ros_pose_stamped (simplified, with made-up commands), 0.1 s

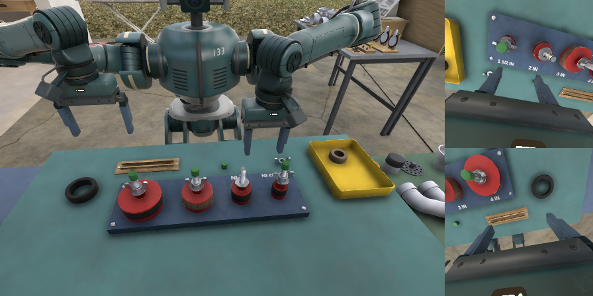R 389 -231 170, 0 0 -100, -1 -100 0, 110. L 451 136 134, 0 0 -100, 0 -100 0, 67. Base. Camera 837 -4 473, -76 8 -65, 10 99 1
right_pose: {position: {x: 0.3887, y: -0.2311, z: 0.1703}, orientation: {x: 1.000, y: -0.004, z: 0.002, w: 0.001}}
right_gripper: {position: 0.1099}
left_pose: {position: {x: 0.4506, y: 0.1355, z: 0.1342}, orientation: {x: 1.000, y: -0.001, z: 0.002, w: 0.001}}
left_gripper: {position: 0.0667}
base: {forward: 0.0000, left: 0.0000, turn_left: 0.000}

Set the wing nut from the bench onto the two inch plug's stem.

right_pose: {position: {x: 0.3886, y: -0.2311, z: 0.1707}, orientation: {x: 1.000, y: -0.004, z: 0.003, w: 0.000}}
left_pose: {position: {x: 0.4184, y: 0.1737, z: 0.1331}, orientation: {x: 1.000, y: -0.002, z: 0.000, w: -0.001}}
base: {forward: 0.0001, left: 0.0000, turn_left: 0.000}
